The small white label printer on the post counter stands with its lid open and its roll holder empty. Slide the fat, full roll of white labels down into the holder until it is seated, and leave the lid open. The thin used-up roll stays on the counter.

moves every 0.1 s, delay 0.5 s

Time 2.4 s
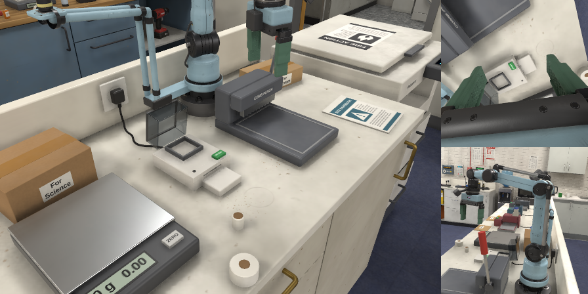C534 R523580448503600500547499412094

hold
R499502495500499501500
R497505486499496502500
R494511471498493504500
R491517457496490506500
R490521447495487507500
R489523443494485508500
R489524441494485508500
R489525441493485508500
R489526441492485507500
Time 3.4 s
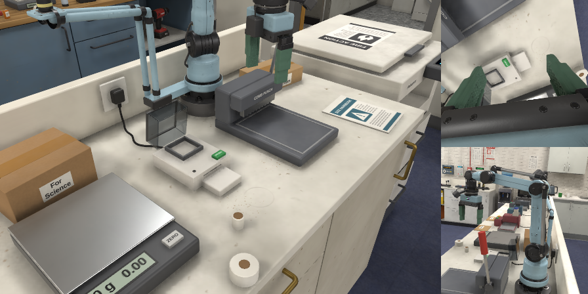C534 R522583441499600499552499415094

R490527442492485507500
R490528443492486506500
R491529443492486506500
R491531444491485505500
R491532444491485505500
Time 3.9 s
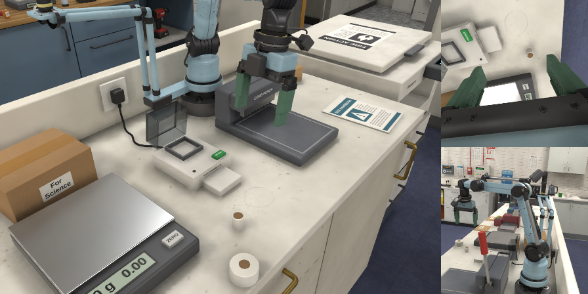C534 R517594413488599488571500430094

R491534446491485505500
R493536447491485504500
R494536452491486504500
R495535457491487503500
R496529467492489502500
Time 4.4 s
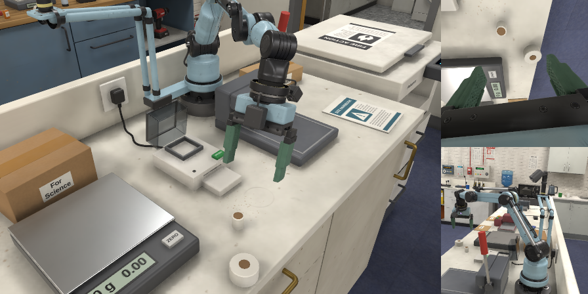C534 R512608386484595472586500449094

R497522477494492501500
R499513487
hold
hold
R500500500
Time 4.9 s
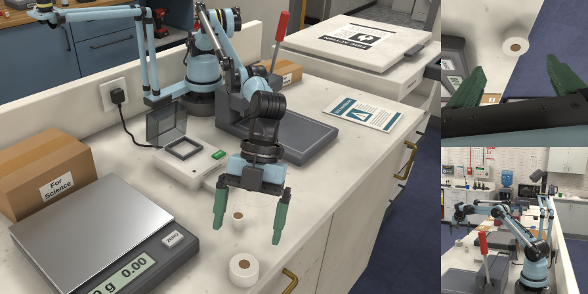C534 R509625363486589456595500470094

hold
R500502500
R500508500
R500516501
R500521501
R500523500500499500460
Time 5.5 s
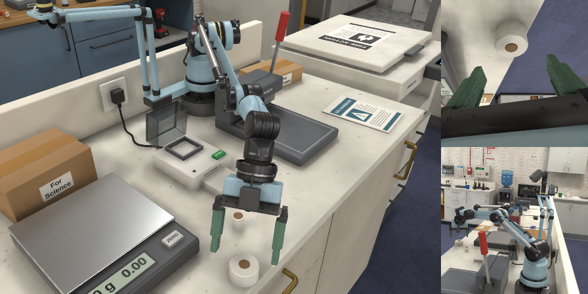C534 R508630359487587452597500475094

R500518500500499500460
R500512500500500500460
R500506500
hold
R500500500500500500460
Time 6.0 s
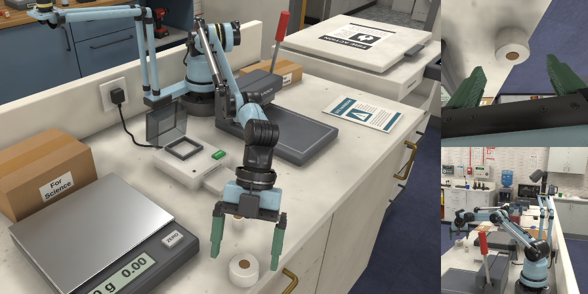C534 R508635359488587452597500475094

R500500500500500500460
R500500500500500500460
R500500500500500500460
R500500500500500500460
R500500500500500500490
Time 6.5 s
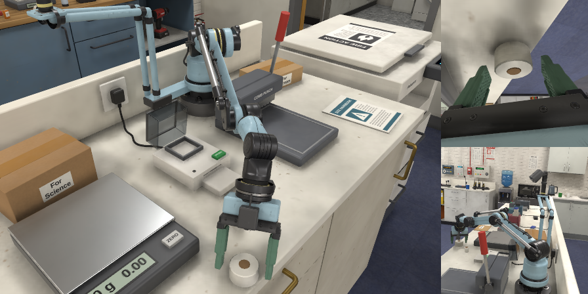C534 R508640359488587452597500475071

R500500500500500500490
R500500500500500500490
hold
hold
R498491504
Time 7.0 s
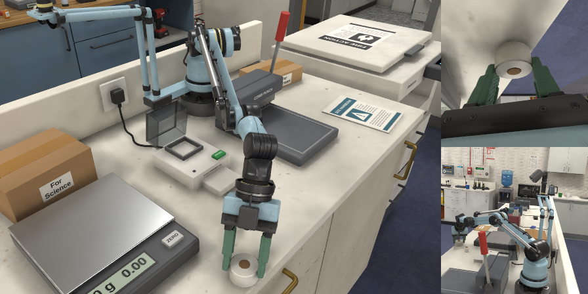C534 R508640359488587452597500475051

R496482509500501500500
R493475514500507500500
R492473517500514500500
R491473519500519500500
R490476521500521500500
R489479523500522500500
R489482525500522500500
R488484527500522501500
R488487528500522501500
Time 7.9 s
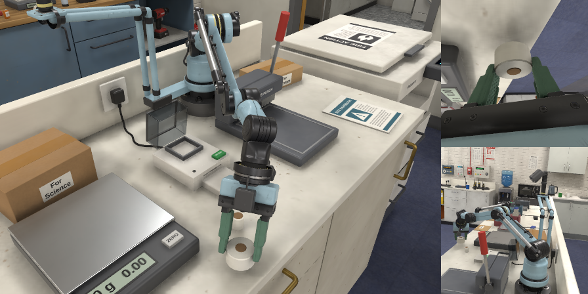C534 R506632363484587453594500467051

R487491529501522500500
R487494531501522500500
R487496531500522500500
R488497532500522500500
R487498532500522500500
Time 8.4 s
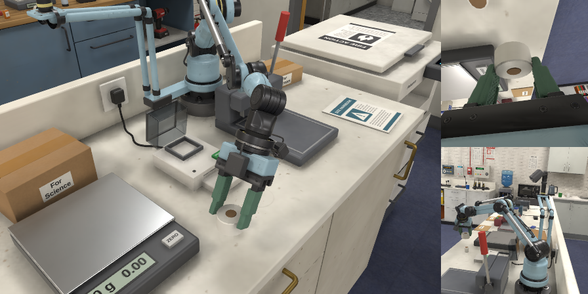C534 R501622375468586461577499436051

R487498532501522500500
R487498532501522500500
R488498531501522500500
R488499532500522500500
R488500532500522500500
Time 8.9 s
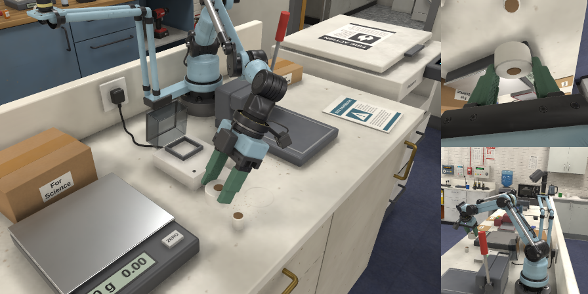C534 R494619389457586475549499413051

R488500532500522500500
R489500532501521500500
R489499533501522500500
R489500532500522500500
R489500532500522500500
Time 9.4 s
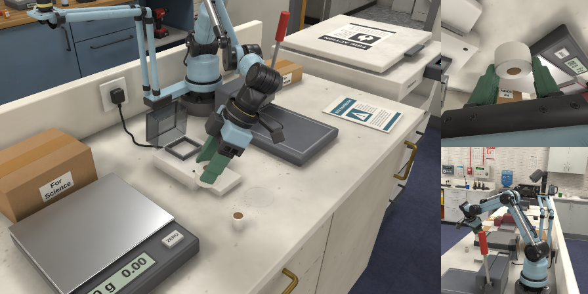C534 R488618404451587492515500401051

R490501532500522500500
R490501532501522500500
R490501532501521500500
R489503535500518500500
R487505538500514500500
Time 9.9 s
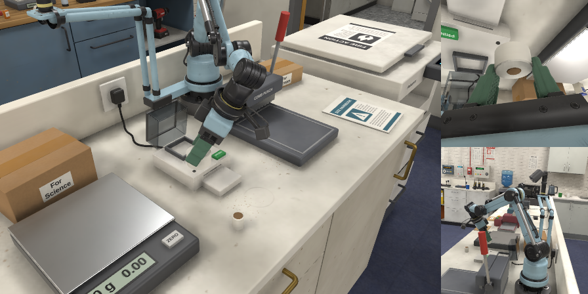C534 R483618420451587510479500402051

R486509538500508500500
R487512533
R491513523
R495512513
R498508506
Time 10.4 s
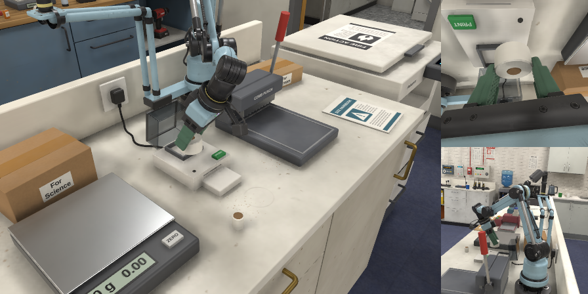C534 R478619435458587526447500415051

hold
hold
hold
R500504498
R500508498
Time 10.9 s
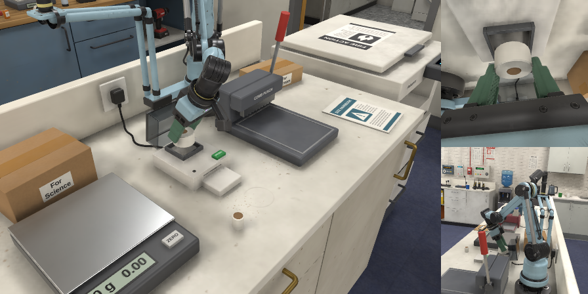C534 R473624449460587529441500419051

R500511498
R500510499
R500509500
R500506500
R500503500
hold
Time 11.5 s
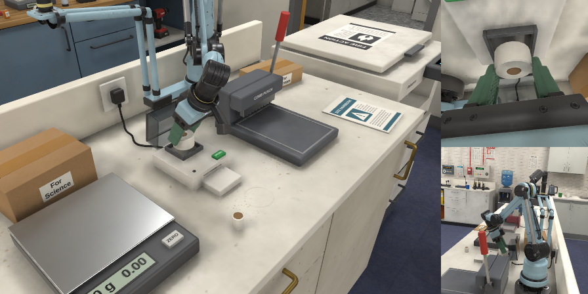C534 R473627449460587529441500419051

hold
R500501500500500500519
R500500500500500500523
hold
hold
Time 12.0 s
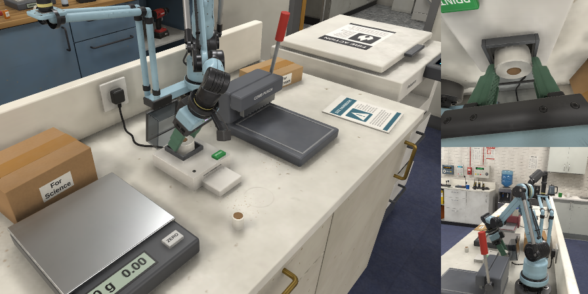C534 R473630449460587529441500419051

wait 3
R500498500500500500520
R501493499
R503486497
R508474494
R512464490
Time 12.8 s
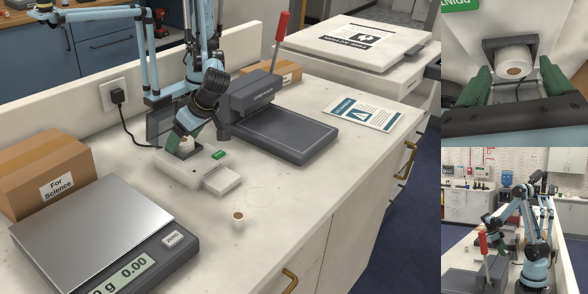C534 R473630449460587529441500419074

R518458485
R521459481
R522464481
R520471483
R515480487
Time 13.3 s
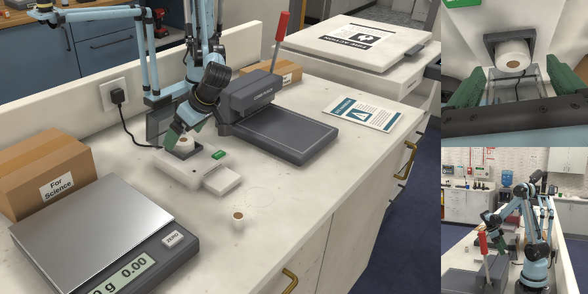C534 R474625448460587529441500419094

R510487491
R505494495
hold
hold
R500500500
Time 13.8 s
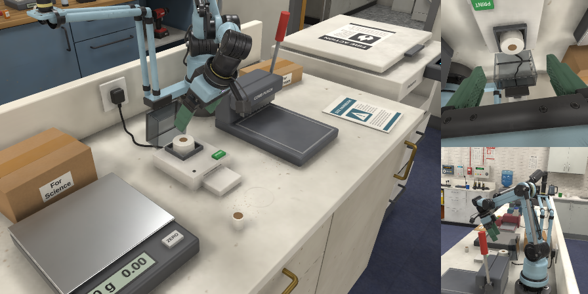C534 R483607440460587529441500419094

hold
hold
hold
hold
hold
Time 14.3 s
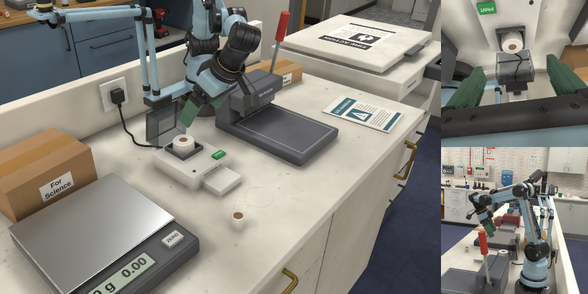C534 R486604438460587529441500419094

hold
hold
hold
hold
hold
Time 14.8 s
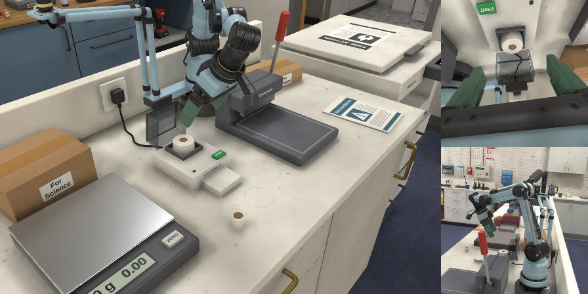C534 R486604438460587529441500419094

done
